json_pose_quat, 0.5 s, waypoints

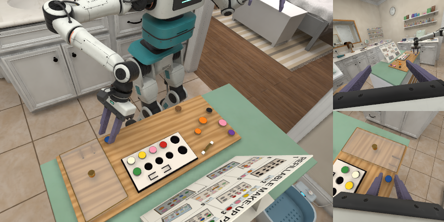R 363 -608 55, 4 -42 -91, -100 -8 -1, 42. L 393 249 338, 49 -85 -19, -87 -49 -2, 128. Base. Camera 765 -779 706, -41 50 -76, 68 72 10
{"right": {"position": [0.363, -0.608, 0.055], "rotation": [0.144, 0.716, -0.664, 0.160], "gripper": 0.042}, "left": {"position": [0.393, 0.249, 0.338], "rotation": [0.314, 0.662, -0.393, 0.555], "gripper": 0.128}, "base": [0.000, 0.000, 0.000]}

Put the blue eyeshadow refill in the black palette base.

{"right": {"position": [0.362, -0.610, 0.034], "rotation": [0.144, 0.717, -0.663, 0.160]}}
